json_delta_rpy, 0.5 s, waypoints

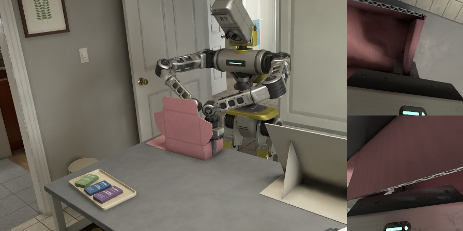R 483 -106 883, 54 -17 -83, 28 96 -1, 2. L 464 97 882, 0 0 -100, -2 100 0, 10. Base. Camera 1630 1032 1561, -67 -67 -31, -68 72 -9

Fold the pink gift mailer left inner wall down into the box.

{"right": {"position": {"x": 1.3, "y": -2.9, "z": -8.0}, "rotation": {"roll": 0.6, "pitch": -0.6, "yaw": -0.4}, "grip": 0.00}, "left": {"position": {"x": -0.1, "y": -0.9, "z": -10.0}, "rotation": {"roll": -0.1, "pitch": 0.0, "yaw": 0.0}, "grip": 0.08}, "base": {"forward": 0.1, "left": -0.1, "turn_left": 0.0}}
